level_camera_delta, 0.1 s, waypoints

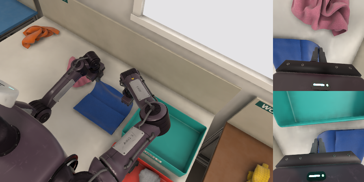R 82 971 560, 8 99 12, -55 14 -82, 4. L -121 963 699, 8 99 13, 55 -15 82, 4. Base. Camera 1872, 10 83 55, 99 -12 0

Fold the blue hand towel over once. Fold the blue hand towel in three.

R490488485505500497497 L490488484505500497497
